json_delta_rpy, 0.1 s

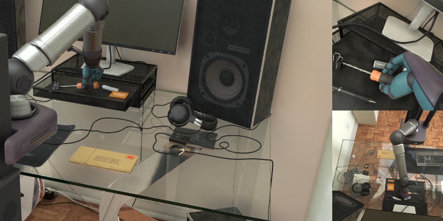R 678 84 101, -3 23 -97, 99 14 0, 22, tips 16 26 124, 24 62 125, 7 64 125, -10 43 56, -22 42 51. Camera -993 -785 796, 88 26 -39, 32 -94 9

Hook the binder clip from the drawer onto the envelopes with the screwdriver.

{"arm": {"position": {"x": 1.2, "y": -4.6, "z": -0.1}, "grip": 0.08}}
